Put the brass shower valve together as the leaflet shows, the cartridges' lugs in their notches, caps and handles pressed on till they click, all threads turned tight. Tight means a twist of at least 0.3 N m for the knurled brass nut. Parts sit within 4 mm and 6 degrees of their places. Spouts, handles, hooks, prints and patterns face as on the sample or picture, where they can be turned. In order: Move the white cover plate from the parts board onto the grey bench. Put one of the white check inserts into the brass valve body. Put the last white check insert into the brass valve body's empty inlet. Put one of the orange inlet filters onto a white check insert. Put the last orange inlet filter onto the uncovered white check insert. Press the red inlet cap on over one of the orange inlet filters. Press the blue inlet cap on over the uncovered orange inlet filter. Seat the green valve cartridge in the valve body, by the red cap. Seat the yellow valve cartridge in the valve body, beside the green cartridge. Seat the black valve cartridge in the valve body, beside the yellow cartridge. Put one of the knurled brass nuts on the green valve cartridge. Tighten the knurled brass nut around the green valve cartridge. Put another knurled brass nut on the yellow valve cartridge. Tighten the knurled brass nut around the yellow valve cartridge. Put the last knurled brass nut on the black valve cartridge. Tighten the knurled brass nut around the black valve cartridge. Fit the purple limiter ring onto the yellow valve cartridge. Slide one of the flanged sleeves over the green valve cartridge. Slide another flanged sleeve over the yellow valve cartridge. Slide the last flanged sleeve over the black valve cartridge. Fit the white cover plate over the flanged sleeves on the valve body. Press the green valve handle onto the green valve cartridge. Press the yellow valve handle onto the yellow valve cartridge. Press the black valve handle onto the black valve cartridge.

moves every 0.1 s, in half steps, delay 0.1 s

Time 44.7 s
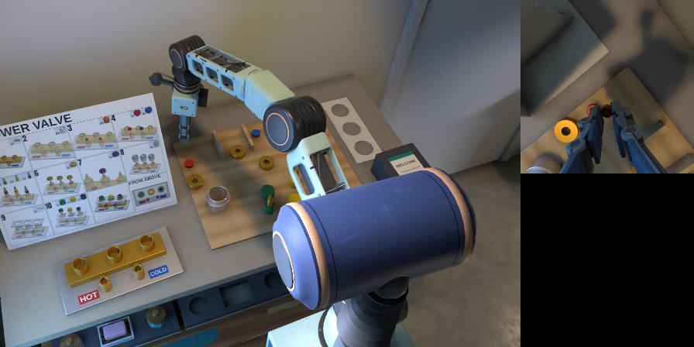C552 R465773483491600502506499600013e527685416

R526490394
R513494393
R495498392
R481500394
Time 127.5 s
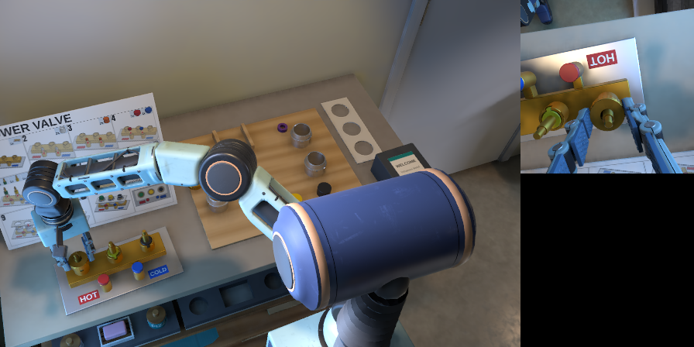C552 R410780395500600500412500453042e495690390

R500506500
R500506500
R502508499
R500508500
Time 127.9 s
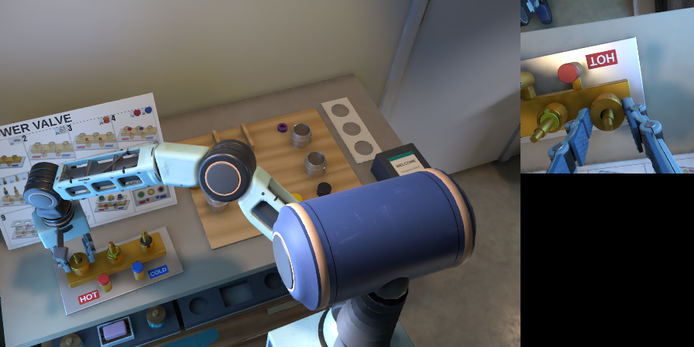C552 R410782396500600500412500453042e495691390

R500508500
R500508500
R500500500
hold
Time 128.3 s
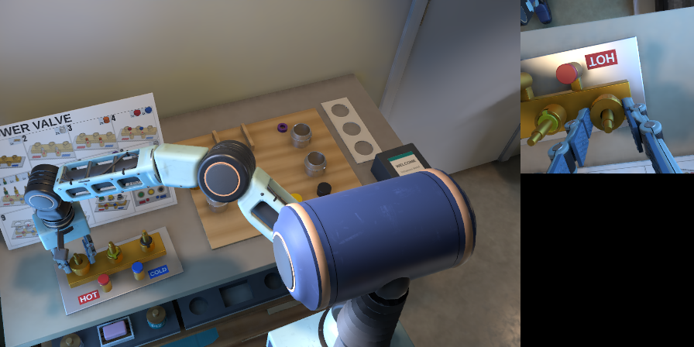C552 R410783395500600500412500453042e495691390

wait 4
R502500499500542500500
R502500499500584500500
R502500499500602500500
R502500499500602500500
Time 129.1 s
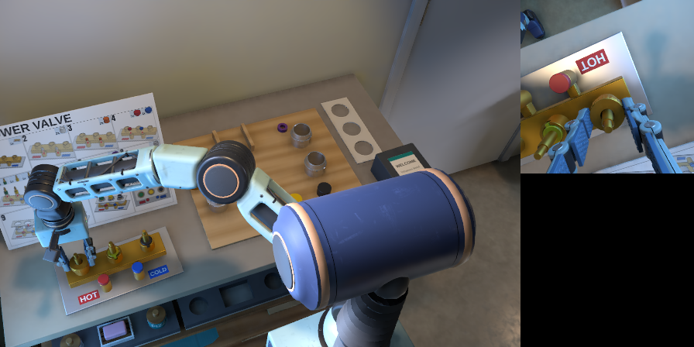C552 R410783395500600500402500482042e494690389

R503500501500604500500
R503500501500602500500
R503500501500604500500
R503500501500602500500
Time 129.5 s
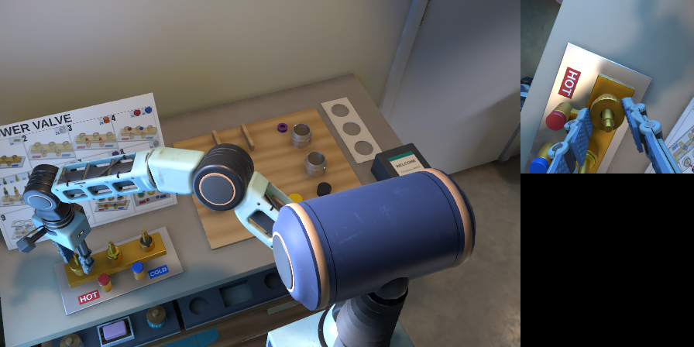C552 R410783395500600500417500556042e494688384

R503500501500604500500
R503502501502602499500
R503502501502602499500
R503502501500604500500
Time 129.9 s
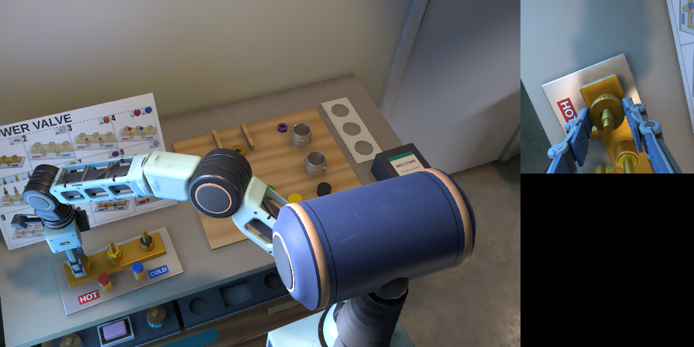C552 R410783395500600500478500598042e492687380

R503502501500602500500
R503502501500602500500
R503502501500602500500
R503502501500602500500
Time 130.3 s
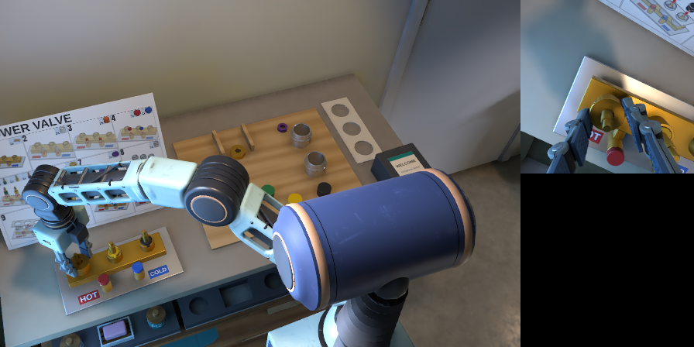C552 R410783395500600500552500585042e491686375

R503502501500602500500
R503502501500604500500
R503502501500602500500
R503502501500600500500
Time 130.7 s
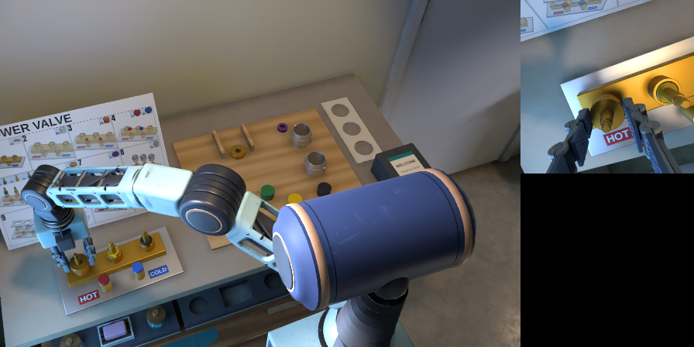C552 R410783395500600500597500524042e490686370

R503502503500602500500
R503502503500604500500
R503502503502602499500
R503504503502594499510
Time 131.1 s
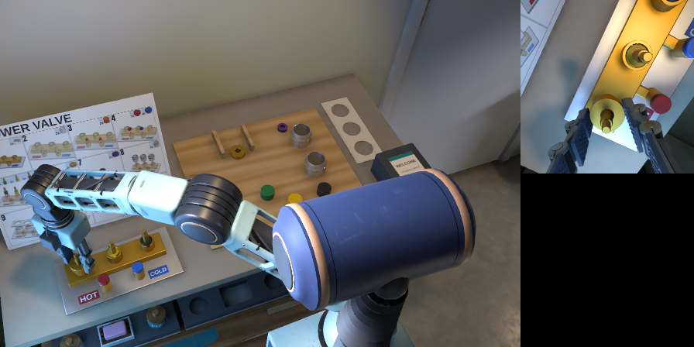C552 R410783395500600500587500450042e488686366

R503502503502560499509
R503502501502522499500
hold
R500500500500492500500
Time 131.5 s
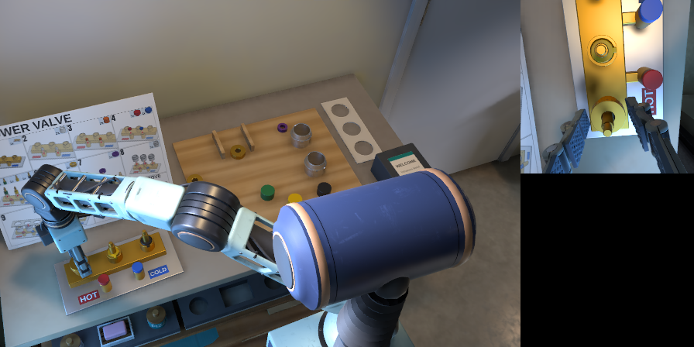C552 R410783396500600500556500417052e487687363

R500500500500452500500
R500500500500412500500
R500500500500392500500
R500500500500390500500
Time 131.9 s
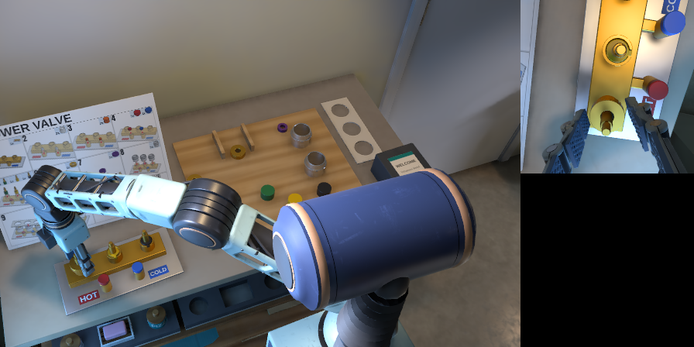C552 R410783395500600501581500441052e488686365

R500500500500388500500
R498500501499390498500
R498500501499388498500
R500500500500386500500
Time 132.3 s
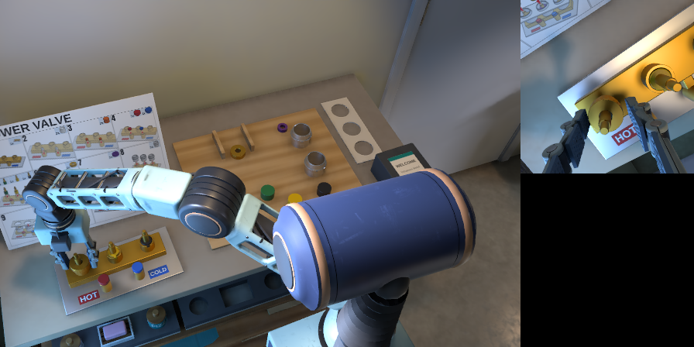C552 R410783395500600501598500519052e490686370

R502500499500390500500
R500498500500390500500
R499500498499390498500
R500500500499388498500
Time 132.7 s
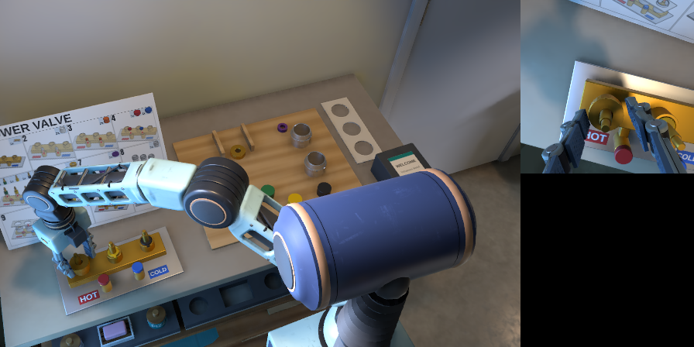C552 R410783396500600501551499586052e491686375

R500500500500388500500
R500500500500388500500
R500500500499388498500
R500500500499390498500
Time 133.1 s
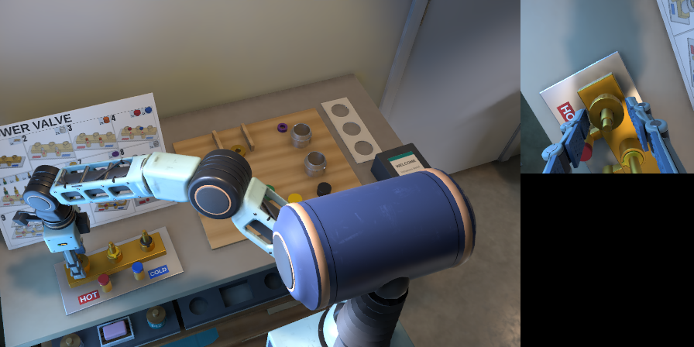C552 R410783395500600501470499595052e493687380

R500500500500388500500
R502500499500390500500
R500502500500390500500
R499502498500396500500
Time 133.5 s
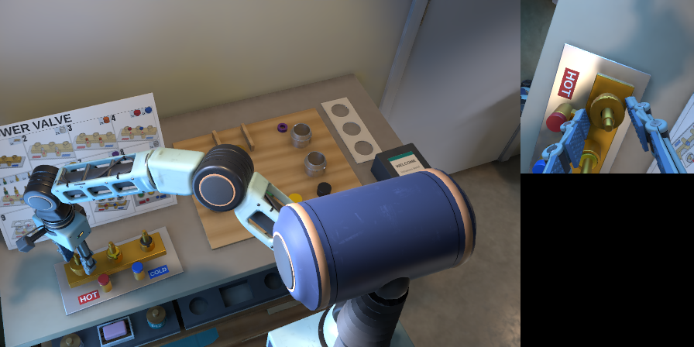C552 R410783396500600501409500542052e494688385

R500500500500434500500
R500498500
hold
R499500498500500500480
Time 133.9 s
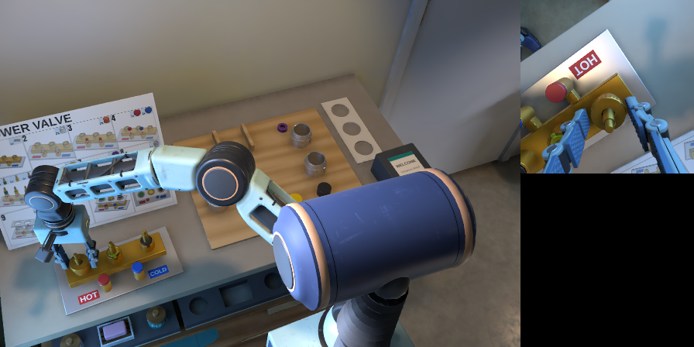C552 R410783396500600501400500493052e494690388

hold
hold
hold
hold
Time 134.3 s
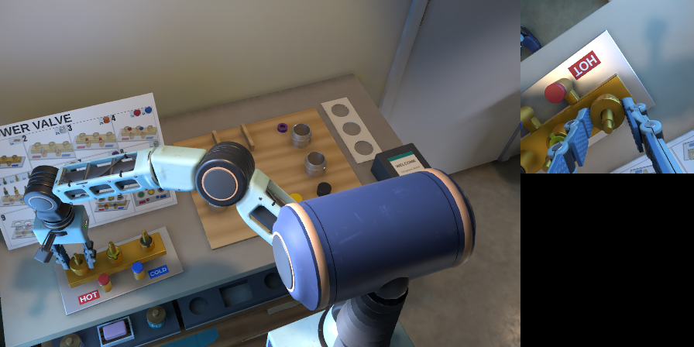C552 R410783395500600501400500493043e494690388

hold
hold
hold
R503500501500546500500
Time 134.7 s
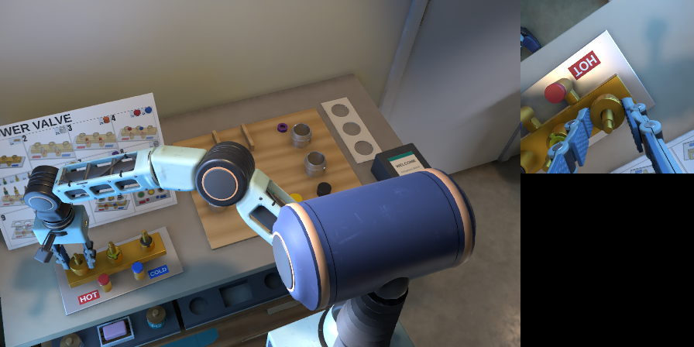C552 R410783395500600501400500493042e494690388

R503500501500592500500
R503500501500610500500
R503500501500610500500
R503500501500612500500
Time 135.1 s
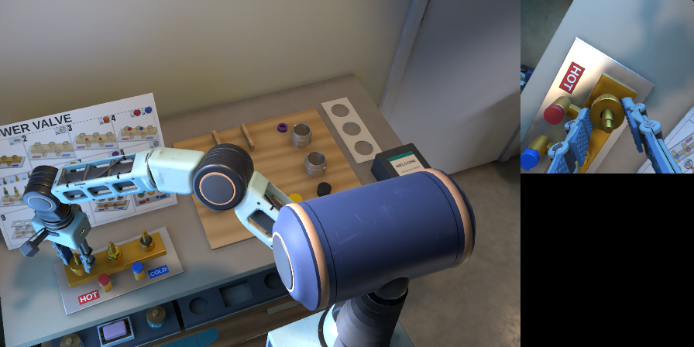C552 R410783395500600501410500544042e493688384

R503502501500610500500
R503502501500610500500
R503502501500612500500
R503502501500612500500
